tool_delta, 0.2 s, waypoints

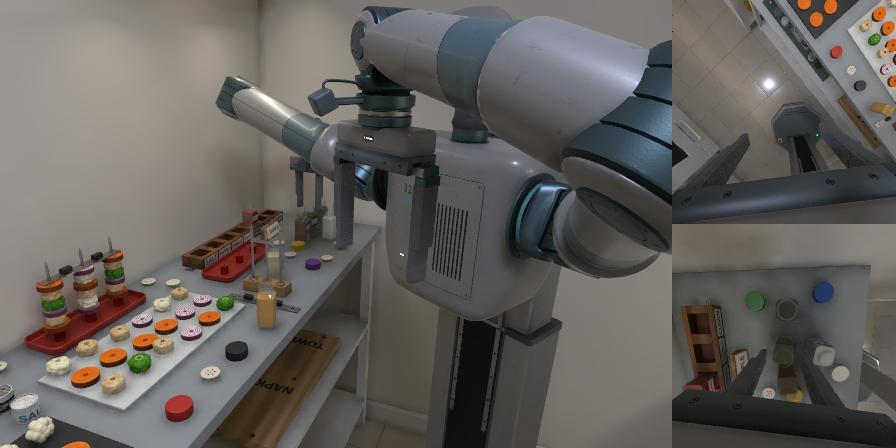R -81 457 1525, 0 100 0, 86 0 -52, 62. L 60 234 566, 0 100 0, -61 0 79, 128. Base. Camera 563, 1 32 95, 100 -2 0

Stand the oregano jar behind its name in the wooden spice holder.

R501500530500500500500 L500500500 B500500500
